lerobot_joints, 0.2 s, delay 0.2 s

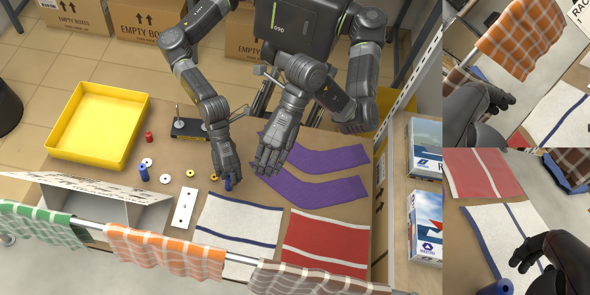R joints 78 16 -77 76 68 -59 10, 566 45 105, 0 0 -100, 64 76 0, 44, tips 15 17 125, 24 76 125, 6 77 125, -10 40 66, -21 39 60. L joints 82 18 -34 84 37 -111 32, 584 157 341, 0 0 -100, -100 0 0, 96, tips 15 12 123, 21 -106 124, 4 -106 125, -13 -107 122, -28 -104 102. Torso joints 293. Base. Camera 1099 304 1173, -47 -26 -84, -50 87 1
{"right_j1.pos": 78.1, "right_j2.pos": 15.6, "right_j3.pos": -77.0, "right_j4.pos": 76.4, "right_j5.pos": 68.4, "right_j6.pos": -59.0, "right_j7.pos": 10.0, "right_grip.pos": 46, "right_thumb_x.pos": 15.1, "right_thumb_y.pos": 17.4, "right_thumb_z.pos": 124.5, "right_index_x.pos": 23.8, "right_index_y.pos": 76.4, "right_index_z.pos": 125.2, "right_middle_x.pos": 6.0, "right_middle_y.pos": 76.5, "right_middle_z.pos": 125.4, "right_ring_x.pos": -9.9, "right_ring_y.pos": 40.3, "right_ring_z.pos": 66.2, "right_little_x.pos": -21.3, "right_little_y.pos": 39.1, "right_little_z.pos": 59.6, "left_j1.pos": 81.8, "left_j2.pos": 17.8, "left_j3.pos": -33.6, "left_j4.pos": 84.3, "left_j5.pos": 36.9, "left_j6.pos": -111.5, "left_j7.pos": 31.9, "left_grip.pos": 100, "left_thumb_x.pos": 15.1, "left_thumb_y.pos": 12.0, "left_thumb_z.pos": 123.1, "left_index_x.pos": 21.1, "left_index_y.pos": -105.7, "left_index_z.pos": 124.2, "left_middle_x.pos": 4.0, "left_middle_y.pos": -106.2, "left_middle_z.pos": 125.3, "left_ring_x.pos": -12.5, "left_ring_y.pos": -106.9, "left_ring_z.pos": 121.5, "left_little_x.pos": -28.1, "left_little_y.pos": -104.4, "left_little_z.pos": 102.2, "t1.pos": 293.0, "forward.pos": 0.0, "left.pos": 0.0, "turn_left.pos": 0.0}

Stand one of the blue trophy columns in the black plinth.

{"right_j1.pos": 77.2, "right_j2.pos": 15.6, "right_j3.pos": -78.4, "right_j4.pos": 75.6, "right_j5.pos": 68.1, "right_j6.pos": -56.9, "right_j7.pos": 9.7, "right_grip.pos": 46, "right_thumb_x.pos": 15.2, "right_thumb_y.pos": 17.1, "right_thumb_z.pos": 124.5, "right_index_x.pos": 23.8, "right_index_y.pos": 76.5, "right_index_z.pos": 125.2, "right_middle_x.pos": 6.0, "right_middle_y.pos": 76.6, "right_middle_z.pos": 125.3, "right_ring_x.pos": -10.0, "right_ring_y.pos": 40.3, "right_ring_z.pos": 66.8, "right_little_x.pos": -20.5, "right_little_y.pos": 39.2, "right_little_z.pos": 59.4, "left_j1.pos": 81.9, "left_j2.pos": 17.8, "left_j3.pos": -33.5, "left_j4.pos": 84.3, "left_j5.pos": 37.0, "left_j6.pos": -111.5, "left_j7.pos": 31.9, "left_grip.pos": 100, "left_thumb_x.pos": 15.1, "left_thumb_y.pos": 12.0, "left_thumb_z.pos": 123.1, "left_index_x.pos": 21.1, "left_index_y.pos": -105.7, "left_index_z.pos": 124.2, "left_middle_x.pos": 4.0, "left_middle_y.pos": -106.2, "left_middle_z.pos": 125.3, "left_ring_x.pos": -12.5, "left_ring_y.pos": -106.9, "left_ring_z.pos": 121.5, "left_little_x.pos": -28.1, "left_little_y.pos": -104.4, "left_little_z.pos": 102.2, "t1.pos": 292.1, "forward.pos": 0.0, "left.pos": 0.0, "turn_left.pos": 0.0}
